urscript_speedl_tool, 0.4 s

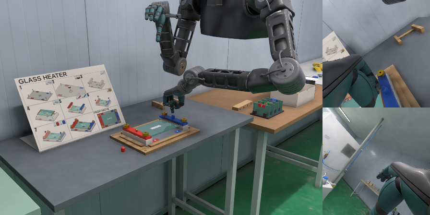R -19 96 1233, -11 70 -70, -9 -71 -70, 96, tips 15 -12 123, 21 106 124, 4 106 125, -13 107 122. L 49 458 1343, -10 99 10, 71 14 -69, 0, tips 21 -44 80, 17 -48 125, 7 -43 74, -10 -40 66. Base. Camera 546, 0 31 95, 100 0 0

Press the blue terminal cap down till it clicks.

speedl(in_tool([0.000, 0.000, 0.000, 0.00, 0.00, 0.00]), a=5) # right
rq_move(0) # right
set_thumb([0.000, 0.000, 0.000]) # right
set_index([0.000, 0.000, 0.000]) # right
set_middle([0.000, 0.000, 0.000]) # right
set_ring([0.000, 0.000, 0.000]) # right
speedl(in_tool([-0.001, 0.005, 0.030, 0.00, 0.00, 0.00]), a=5) # left
rq_move(255) # left
set_thumb([0.000, 0.000, 0.000]) # left
set_index([0.000, 0.000, 0.000]) # left
set_middle([0.000, 0.000, 0.000]) # left
set_ring([0.000, 0.000, 0.000]) # left
set_base([0.000, 0.000, 0.000])
